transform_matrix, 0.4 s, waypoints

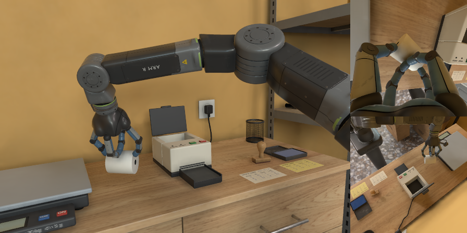R 329 -549 112, -23 -36 -90, -84 54 0, 72, tips 0 -43 146, 6 0 134, -1 45 146, -6 0 134. Camera 466 174 330, -40 -90 -17, -91 41 -4
matrix: -0.489 -0.841 -0.230 0.329 -0.760 0.540 -0.362 -0.549 0.429 -0.002 -0.904 0.112; gripper: 0.072; thumb: 0.000 -0.043 0.146; index: 0.006 0.000 0.134; middle: -0.001 0.045 0.146; ring: -0.006 0.000 0.134

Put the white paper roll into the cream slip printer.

matrix: -0.318 -0.937 -0.147 0.244 -0.843 0.350 -0.409 -0.585 0.434 -0.006 -0.901 0.175; gripper: 0.057; thumb: 0.000 -0.006 0.131; index: 0.001 0.000 0.131; middle: 0.001 -0.006 0.121; ring: 0.000 0.000 0.130
